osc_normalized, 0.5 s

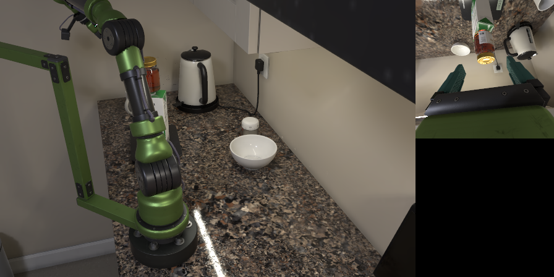R 296 322 375, 48 -39 -79, 62 78 0, 94. Camera -599 -469 763, 74 42 -52, 49 -87 -1

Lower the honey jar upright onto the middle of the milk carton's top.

done
